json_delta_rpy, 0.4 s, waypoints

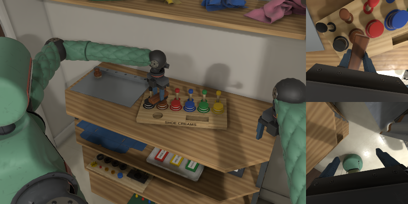R 752 -289 1080, 0 0 -100, 0 -100 0, 110. L 724 350 918, 0 0 -100, 18 -98 0, 35. Camera 101 -636 1773, 41 68 -61, 84 -54 -5

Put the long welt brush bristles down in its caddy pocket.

{"right": {"position": {"x": 0.0, "y": -0.4, "z": -0.1}}, "left": {"position": {"x": 37.4, "y": -52.7, "z": -2.3}, "rotation": {"roll": 0.2, "pitch": -0.1, "yaw": -25.7}, "grip": 0.27}}
